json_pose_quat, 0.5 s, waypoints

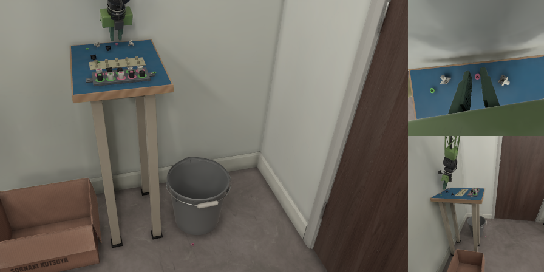R 1073 123 820, 25 33 -91, 79 -61 0, 19. Camera -45 -848 1401, 73 37 -58, 47 -88 4
{"arm": {"position": [1.073, 0.123, 0.820], "rotation": [0.094, -0.877, -0.432, -0.187], "gripper": 0.019}}

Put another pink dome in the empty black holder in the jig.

{"arm": {"position": [1.071, 0.123, 0.802]}}
